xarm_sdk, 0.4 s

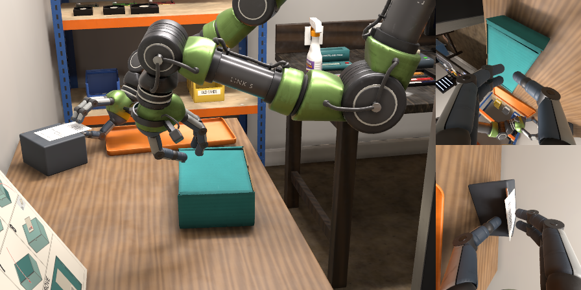R 748 -292 75, 76 62 -18, 14 11 98, 24, tips 0 -21 145, 12 20 147, -12 20 147. L 495 81 152, -43 -41 -81, 85 12 -51, 14, tips 0 16 145, 12 -15 147, -12 -15 147. Base. Camera 513 1135 596, -6 -92 -38, -100 8 -2
right.set_servo_cartesian([748.2, -291.5, 75.0, 100.2, -0.1, 129.1])
right.set_gripper_position(160)
right.move_thumb(0.0, -21.0, 145.5)
right.move_index(11.5, 19.8, 146.5)
right.move_middle(-11.5, 19.8, 146.9)
left.set_servo_cartesian([495.0, 81.2, 152.2, -147.7, 17.2, 108.7])
left.set_gripper_position(96)
left.move_thumb(0.0, 16.2, 145.5)
left.move_index(11.5, -15.1, 146.6)
left.move_middle(-11.5, -15.1, 146.5)
base.move(0.0, 0.0, 0.0)

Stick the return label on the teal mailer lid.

right.set_servo_cartesian([748.8, -291.3, 75.3, 100.3, -0.1, 129.1])
right.set_gripper_position(96)
right.move_thumb(0.0, -16.0, 145.5)
right.move_index(11.5, 14.8, 146.5)
right.move_middle(-11.5, 13.8, 146.9)
left.set_servo_cartesian([495.0, 81.0, 152.1, -147.7, 17.2, 108.7])
left.set_gripper_position(99)
left.move_thumb(0.0, 16.6, 145.4)
left.move_index(11.5, -15.5, 146.8)
left.move_middle(-11.5, -15.0, 146.7)
